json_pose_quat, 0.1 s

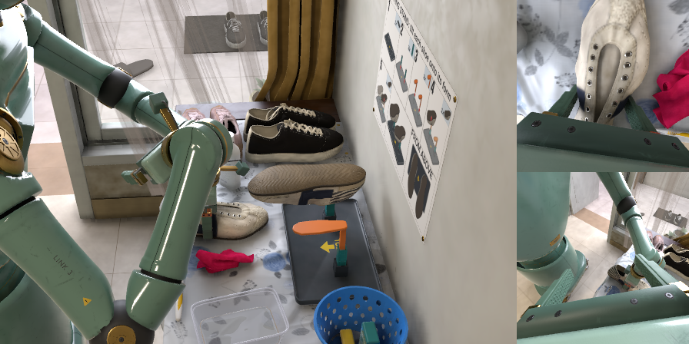R 416 -105 340, -29 77 -57, 82 50 26, 110. L 527 37 21, 0 0 -100, -20 -98 0, 78. Base. Camera 354 -1014 1028, 21 75 -63, 96 -27 0
{"right": {"position": [0.416, -0.105, 0.340], "rotation": [0.334, -0.380, -0.800, -0.321], "gripper": 0.110}, "left": {"position": [0.527, 0.037, 0.021], "rotation": [0.001, 0.995, -0.100, -0.001], "gripper": 0.078}, "base": [0.000, 0.000, 0.000]}

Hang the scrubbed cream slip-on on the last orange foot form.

{"right": {"position": [0.416, -0.105, 0.339], "rotation": [0.338, -0.381, -0.798, -0.320]}, "left": {"position": [0.509, 0.037, 0.043], "rotation": [0.002, 0.995, -0.101, -0.001], "gripper": 0.068}}
